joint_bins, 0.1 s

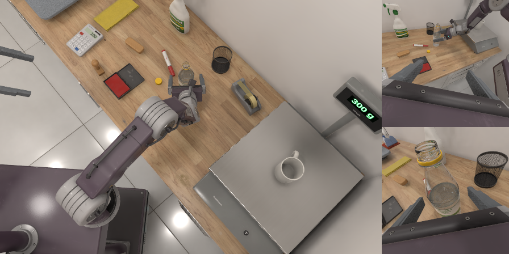R joints 40 70 89 119 43 23, 586 -420 96, 82 9 -56, 11 -99 -1, 110. L joints 12 17 110 57 72 58, 419 51 382, 11 -79 -61, -99 -15 1, 110. Torso joints 843. Camera 4 -474 1246, 31 2 -95, 6 -100 0

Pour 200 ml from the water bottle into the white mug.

126 131 122 128 126 130 255 128 128 128 128 128 128 255 128
